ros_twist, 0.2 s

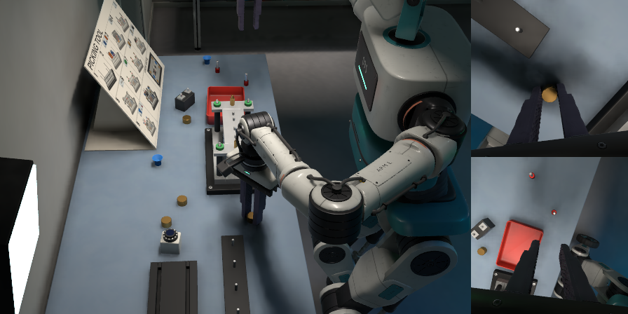R 399 -360 228, 0 0 -100, -98 -20 0, 32. L 396 178 18, 0 0 -100, 74 -67 0, 24. Base. Camera 453 1086 981, -1 -76 -65, -100 0 2

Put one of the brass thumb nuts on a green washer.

right_twist: {linear: {x: 0.000, y: 0.000, z: 0.000}, angular: {x: 0.00, y: 0.00, z: 0.00}}
right_gripper: {position: 0.032}
left_twist: {linear: {x: 0.000, y: -0.020, z: 0.069}, angular: {x: 0.00, y: 0.00, z: 0.35}}
left_gripper: {position: 0.000}
cmd_vel: {linear: {x: 0.000, y: 0.000}, angular: {z: 0.00}}
